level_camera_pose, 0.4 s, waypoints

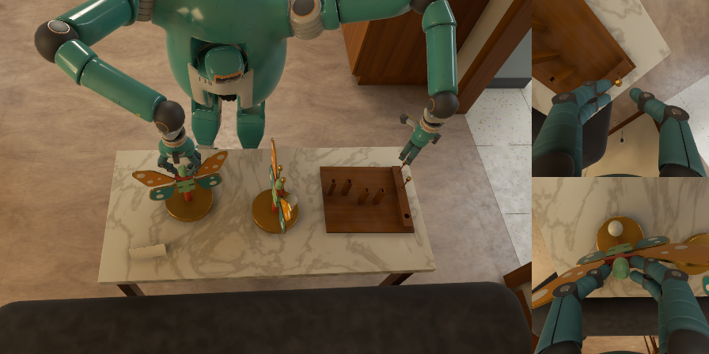R -175 997 594, 1 100 0, 99 -1 11, 26, tips 0 -22 146, 12 21 147, -12 21 147. L 511 1047 703, 0 100 0, 68 0 74, 26, tips 0 22 145, 12 -21 146, -12 -21 147. Base. Camera 1193, 5 86 50, 100 -6 0
R456749398501600500599499511026t500500500i500500500m500500500 L628762426500600500568500574026t500500500i500500500m500500500 B500500500

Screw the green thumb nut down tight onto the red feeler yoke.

R456749398501600500554500584025 Li500501500
